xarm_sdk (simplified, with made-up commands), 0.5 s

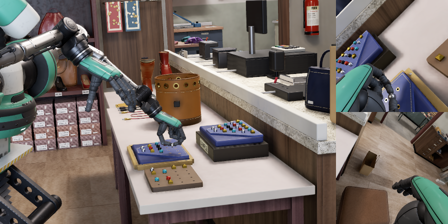R 409 -125 329, 0 0 -100, 100 0 0, 96, tips 15 -12 123, 21 106 124, 4 106 125, -13 107 122, -28 104 102. L 465 477 58, 0 -1 -100, -99 -15 0, 2, tips 18 -34 106, 19 -58 108, 6 -45 63, -10 -43 56, -22 -42 51. Camera 791 -1491 590, -16 97 -20, 99 16 -6
right.set_servo_cartesian([408.6, -125.2, 329.0, -180.0, 0.0, 90.0])
right.set_gripper_position(850)
right.move_thumb(14.9, -12.0, 123.1)
right.move_index(21.1, 105.6, 124.2)
right.move_middle(3.9, 106.3, 125.3)
right.move_ring(-12.5, 106.7, 121.6)
right.move_little(-28.2, 104.3, 102.2)
left.set_servo_cartesian([464.7, 477.0, 57.9, 179.8, -0.6, -81.2])
left.set_gripper_position(22)
left.move_thumb(17.9, -33.7, 106.1)
left.move_index(18.7, -57.8, 107.9)
left.move_middle(6.1, -44.5, 62.8)
left.move_ring(-10.1, -43.3, 55.9)
left.move_little(-21.8, -42.0, 51.2)

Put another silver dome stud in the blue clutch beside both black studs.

right.set_servo_cartesian([408.9, -125.7, 328.5, -180.0, 0.0, 90.1])
left.set_servo_cartesian([430.7, 557.8, 45.5, 179.4, -0.3, -72.3])
left.set_gripper_position(2)
left.move_thumb(18.6, -38.7, 103.5)
left.move_index(19.8, -51.2, 104.5)
left.move_middle(6.1, -44.5, 62.7)
left.move_ring(-10.2, -43.6, 55.6)
left.move_little(-21.0, -41.1, 52.0)
